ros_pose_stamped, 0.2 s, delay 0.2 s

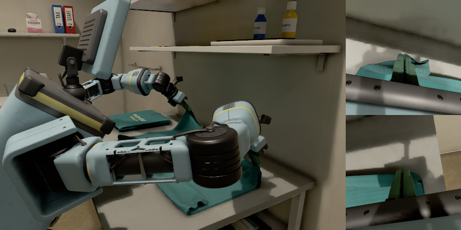R 680 -291 857, 50 0 -86, 1 -100 0, 3. L 715 183 938, 72 0 -69, 0 -100 0, 2. Base. Camera 55 -799 1236, 48 83 -27, 86 -50 0
right_pose: {position: {x: 0.6801, y: -0.2914, z: 0.8574}, orientation: {x: -0.966, y: -0.005, z: -0.260, w: 0.001}}
right_gripper: {position: 0.0028}
left_pose: {position: {x: 0.7147, y: 0.1831, z: 0.9377}, orientation: {x: 0.920, y: -0.002, z: 0.392, w: 0.000}}
left_gripper: {position: 0.0023}
base: {forward: 0.0000, left: 0.0000, turn_left: 0.000}

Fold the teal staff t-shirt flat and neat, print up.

right_pose: {position: {x: 0.6626, y: -0.2924, z: 0.8715}, orientation: {x: -0.957, y: -0.004, z: -0.290, w: 0.000}}
right_gripper: {position: 0.0036}
left_pose: {position: {x: 0.6780, y: 0.1842, z: 0.9706}, orientation: {x: 0.920, y: -0.002, z: 0.392, w: 0.000}}
left_gripper: {position: 0.0033}
